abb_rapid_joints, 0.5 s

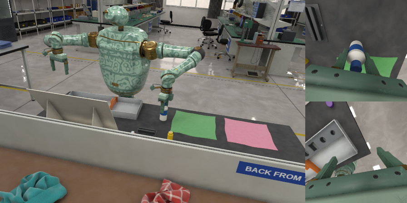R joints 90 59 -69 121 140 -131 110, 415 -260 1019, -1 0 -100, -1 -100 0, 110. L joints 69 103 -81 126 107 -82 -41, 300 465 892, 1 0 -100, -100 0 -1, 43. Torso joints 299. Base. Camera 1395 884 1531, -81 -37 -45, -45 89 7
T_ROB_R: MoveAbsJ [89.6,58.6,-69.2,121.5,140.2,-130.6,110.3], vmax, fine, tool0;
T_ROB_R: g_MoveTo 110.0;
T_ROB_L: MoveAbsJ [69.2,102.7,-81.2,126.0,106.6,-82.3,-41.5], vmax, fine, tool0;
T_ROB_L: g_MoveTo 43.3;
Set_torso [299.0];
Set_base [0.0,0.0,0.0];

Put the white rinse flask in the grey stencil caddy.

T_ROB_R: MoveAbsJ [89.5,58.6,-69.2,121.5,140.2,-130.6,110.2], vmax, fine, tool0;
T_ROB_L: MoveAbsJ [70.7,91.7,-65.2,135.5,121.3,-104.8,-20.1], vmax, fine, tool0;
T_ROB_L: g_MoveTo 33.5;
Set_base [0.1,-0.1,0.0];
